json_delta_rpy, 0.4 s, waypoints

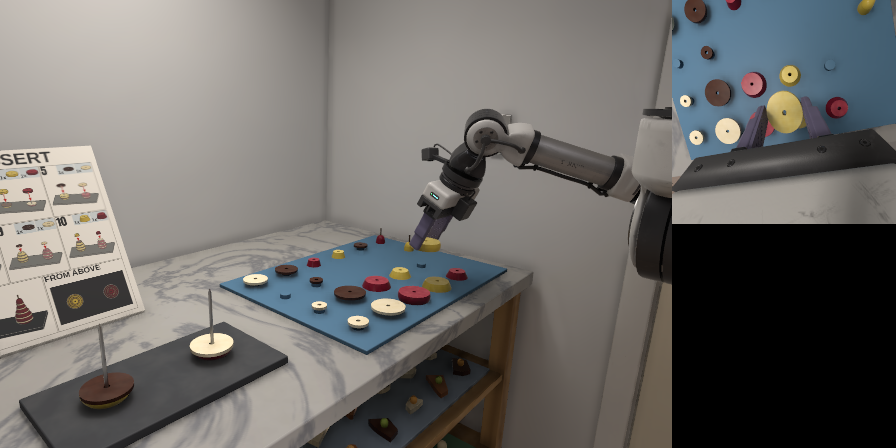R 671 -183 102, 44 3 -90, 5 -100 0, 47. Base. Camera 174 530 352, 70 -67 -25, -69 -72 2

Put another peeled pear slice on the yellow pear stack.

{"arm": {"position": {"x": 8.1, "y": 151.9, "z": 22.5}, "rotation": {"roll": 0.1, "pitch": 0.1, "yaw": 0.1}, "grip": 0.41}}
